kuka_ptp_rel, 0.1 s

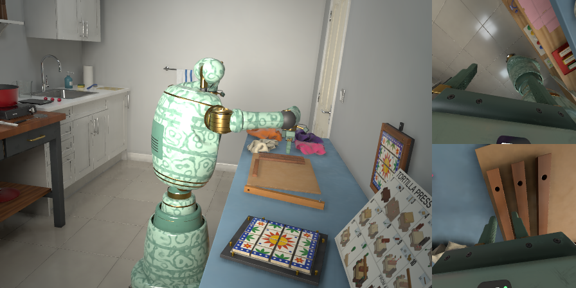R joints 104 16 -96 68 -119 105 54, 603 -96 48, 0 -1 -100, -58 -82 1, 33. L joints 118 86 -80 138 161 -134 106, 320 340 166, 0 0 -100, 0 -100 0, 110. Torso joints 247. Base. Camera -612 -1573 569, 44 86 -26, 90 -44 7

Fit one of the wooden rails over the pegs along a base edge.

R: PTP_REL {A1 -0.63, A2 0.00, A3 -0.03, A4 0.08, A5 -0.22, A6 -0.58, A7 0.39}
